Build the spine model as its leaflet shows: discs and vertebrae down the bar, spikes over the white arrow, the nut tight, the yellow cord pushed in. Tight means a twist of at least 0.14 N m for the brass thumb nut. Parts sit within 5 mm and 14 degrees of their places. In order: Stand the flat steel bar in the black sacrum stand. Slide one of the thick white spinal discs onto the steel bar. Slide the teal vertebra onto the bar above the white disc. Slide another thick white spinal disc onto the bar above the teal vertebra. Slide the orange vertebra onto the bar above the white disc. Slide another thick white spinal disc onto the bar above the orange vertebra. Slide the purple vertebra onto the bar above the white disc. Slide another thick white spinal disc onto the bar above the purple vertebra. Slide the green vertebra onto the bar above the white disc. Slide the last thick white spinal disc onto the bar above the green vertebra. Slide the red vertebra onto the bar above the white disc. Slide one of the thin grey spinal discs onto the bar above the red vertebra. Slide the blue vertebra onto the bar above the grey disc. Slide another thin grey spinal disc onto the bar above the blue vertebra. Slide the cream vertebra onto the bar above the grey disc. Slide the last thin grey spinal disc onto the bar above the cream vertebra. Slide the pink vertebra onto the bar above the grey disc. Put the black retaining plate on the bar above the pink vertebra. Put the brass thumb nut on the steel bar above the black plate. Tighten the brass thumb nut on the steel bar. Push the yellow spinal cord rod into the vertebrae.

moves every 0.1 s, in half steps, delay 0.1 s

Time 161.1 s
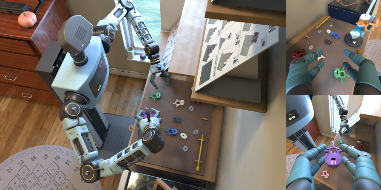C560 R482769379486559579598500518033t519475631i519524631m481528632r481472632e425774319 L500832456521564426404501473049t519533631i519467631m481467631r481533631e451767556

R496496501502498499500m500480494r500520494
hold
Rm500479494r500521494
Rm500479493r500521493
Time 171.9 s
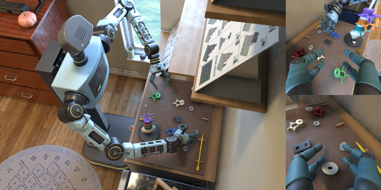C560 R536866393549566558577500436049t519466631i519532631m481532631r481468630e437804351 L500832456521564426404501473049t519533631i519467631m481467631r481533631e451767556

R504502474
R506498469
R506498469
R505498478
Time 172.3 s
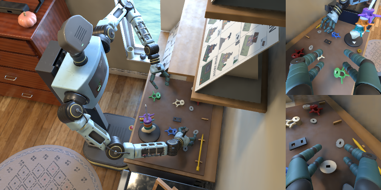C560 R537866388549566558576500435054t519464631i519535631m481535631r481464631e439803352 L500832456521564426404501473049t519533631i519467631m481467631r481533631e451767556

R501496487
R497492497
R494480502
R487458499507500494500
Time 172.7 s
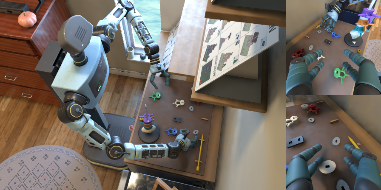C560 R538866386549566557576500435054t519464631i519535631m481535631r481464631e438803351 L500832456521564426404501473049t519533631i519467631m481467631r481533631e451767556

R478438495513500488500
R472444489518500483500
R474464486519500485500
R482484488513500488500e476508488
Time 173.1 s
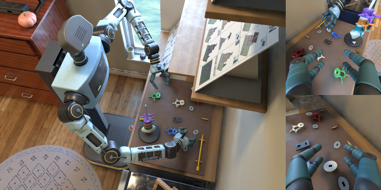C560 R534857386553558562576499435054t519464631i519535631m481535631r481465631e430805344 L500831456521564426404501473049t519533631i519467631m481467631r481533631e451767556

hold
R496498499
hold
hold
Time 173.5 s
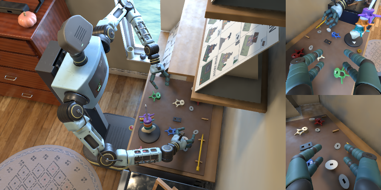C560 R533856385555553564576499435054t519464631i519535631m481535631r481465631e429805343 L500832456521564426404501473049t519533631i519467631m481467631r481533631e451767556

hold
hold
R498500501499496502500
R496502501497490503500
R497504503495484503500
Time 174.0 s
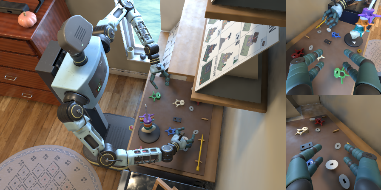C560 R533856385554554565577499436054t519464631i519535631m481535631r481465631e430805344 L500831456521564426404501473049t519533631i519467631m481467631r481533631e451767556

R495508503491480506500
R495516503491480506500
R495524503491482506500
R496538501
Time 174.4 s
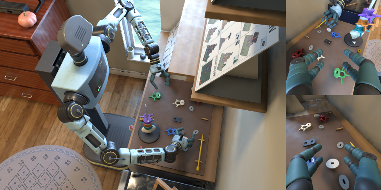C560 R532858385545559568584499445054t519464631i519535631m481535631r481465631e435803346 L500832456521564426404501473049t519533631i519467631m481467631r481533631e451767556

R496544501
R498540501
R496530501
R498516499
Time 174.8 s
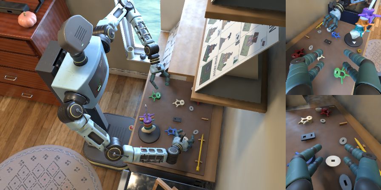C560 R532865386541560568586500448054t519464631i519535631m481535631r481465631e438803351 L500832456521564426404501473049t519533631i519467631m481467631r481533631e451767556

hold
R498500499
hold
hold
hold
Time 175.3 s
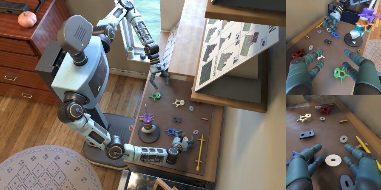C560 R532867386541560568585500448054t519464631i519535631m481535631r481464631e439803352 L500832456521564426404501473049t519533631i519467631m481467631r481533631e451767556

Rt500506500i500495500m500494500r500506499
R498500499t500511500m500490500r500511499
Ri500495500m500495500r500511500
Rt500505500i500495500m500495500r500505500
Rt500502500i500495500m500496500r500505500
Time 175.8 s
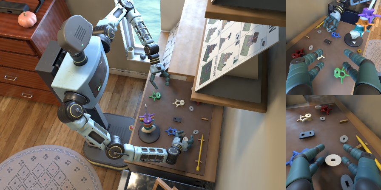C560 R532867386541560568585500448040t519474631i519530631m481529631r481470631e439803352 L500831456521564426404501473049t519533631i519467631m481467631r481533631e451767556

Ri500495500r500505500
Rt500503499i500497499m500496499r500506499
Rt500506499i500493498m500492498r500511498
Rt500508498i500489497m500487497r500515496
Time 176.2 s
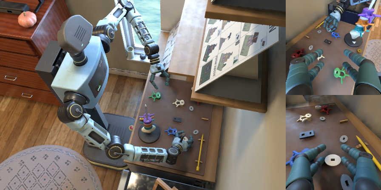C560 R532867386541560568585500448033t519476630i519526631m481527631r481470631e439803352 L500831456521564426404501473049t519533631i519467631m481467631r481533631e451767556

Rm500488497
R499496498t500495502i500503502m500499501r500505500
R499476498t500493502r500506500
R498450499499498498500m500498501r500507500
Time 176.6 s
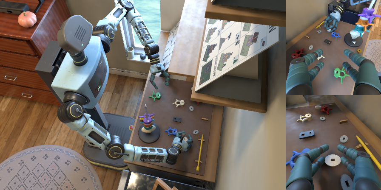C560 R532867386541560568585500448023t519479630i519519630m481527631r481471631e438803351 L500832456521564426404501473049t519533631i519467631m481467631r481533631e451767556

R491414496499496498500i500504501m500496500
R477388491500492500500m500494499r500507499
R456376481502484499500r500507499e461470423
R434378470502476499500m500492498r500507499e457462422
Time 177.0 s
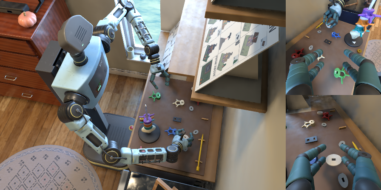C560 R530851385540561569587499450033t519475631i519525631m481529632r481473632e432800340 L500832456521564426404501473049t519533631i519467631m481467631r481533631e451767556

R420380463502470499500r500508499
R416382462502468501500m500491498r500508498
R417380466502468501500m500491498r500509498
R419378474502468501500m500490498
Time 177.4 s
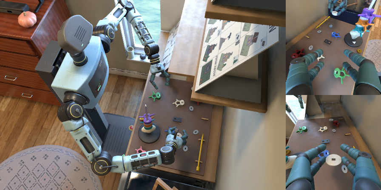C560 R516830378529561574594499465033t519475631i519525631m481528632r481473632e423793328 L500831456521564426404501473049t519533631i519467631m481467631r481533631e451767556

R419376484502466501500
R420374496502464501500m500489497r500510498
R423372506502464501500m500488497r500510497
R425372515502464501500r500511497
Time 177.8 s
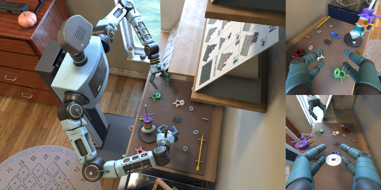C560 R502809376514561578599499483034t519475631i519525631m481528632r481473632e419786321 L500831456521564426404501473049t519533631i519467631m481467631r481533631e451767556

R427372527502464501500m500488497e513460486
R430374533502466501500m500487497r500512497
R433380538501466502500
R441390536501470502500m500486497r500513497
